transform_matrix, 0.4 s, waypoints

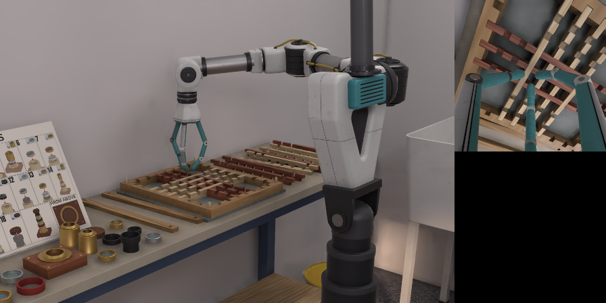R 611 -37 70, 2 -1 -100, -100 0 -2, 20, tips 0 -18 199, 13 9 199, -12 9 199. Base. Camera -865 1458 689, 64 -72 -26, -75 -66 0
matrix: -0.003 -1.000 0.018 0.611 -1.000 0.003 -0.010 -0.037 0.010 -0.018 -1.000 0.070; gripper: 0.020; thumb: 0.000 -0.018 0.199; index: 0.013 0.009 0.199; middle: -0.012 0.009 0.199
base: 0.000 0.000 0.000

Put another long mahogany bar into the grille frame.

matrix: -0.390 -0.921 0.003 0.595 -0.921 0.390 -0.004 -0.188 0.002 -0.004 -1.000 0.078; gripper: 0.022; index: 0.015 0.009 0.200; middle: -0.015 0.009 0.200
